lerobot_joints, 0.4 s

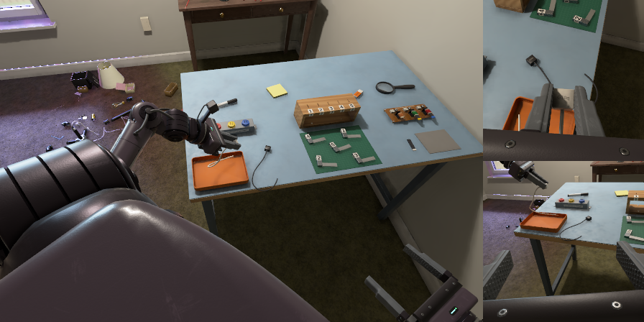R joints 17 64 -55 108 -17 29 -142, 415 -76 269, 24 94 -23, 97 -25 -2, 110. L joints -15 29 35 92 -66 -14 -157, 467 426 204, 69 -33 -65, -43 -90 0, 21. Torso joints 917. Camera 107 51 819, 43 41 -81, 69 -72 0
{"right_j1.pos": 17.1, "right_j2.pos": 63.6, "right_j3.pos": -54.8, "right_j4.pos": 108.2, "right_j5.pos": -17.4, "right_j6.pos": 28.5, "right_j7.pos": -141.6, "right_grip.pos": 100, "left_j1.pos": -15.2, "left_j2.pos": 29.4, "left_j3.pos": 34.7, "left_j4.pos": 92.4, "left_j5.pos": -66.1, "left_j6.pos": -14.0, "left_j7.pos": -156.9, "left_grip.pos": 19, "t1.pos": 916.8}

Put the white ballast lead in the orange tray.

{"right_j1.pos": 17.1, "right_j2.pos": 63.6, "right_j3.pos": -54.8, "right_j4.pos": 108.2, "right_j5.pos": -17.3, "right_j6.pos": 28.5, "right_j7.pos": -141.6, "right_grip.pos": 100, "left_j1.pos": -14.8, "left_j2.pos": 31.8, "left_j3.pos": 26.8, "left_j4.pos": 82.2, "left_j5.pos": -57.3, "left_j6.pos": -8.7, "left_j7.pos": -163.4, "left_grip.pos": 0, "t1.pos": 916.8}
